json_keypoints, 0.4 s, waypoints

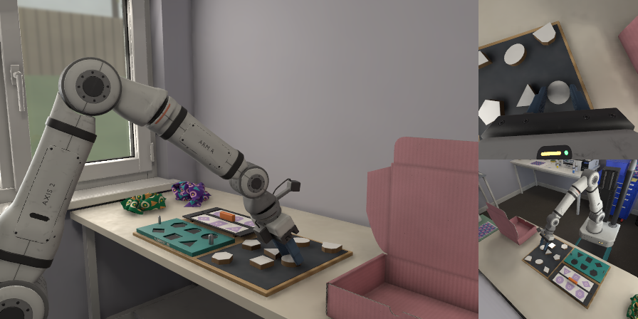R 589 -238 34, 46 -19 -86, -37 -93 1, 45. Camera -224 -756 417, 76 63 -16, 64 -77 -1
{"arm": {"points": [533.6, -214.6, 137.3, 601.5, -207.3, 33.3, 577.2, -268.0, 33.8]}}

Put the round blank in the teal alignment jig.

{"arm": {"points": [533.7, -190.0, 183.6, 600.3, -182.4, 79.7, 580.4, -238.9, 80.1]}}
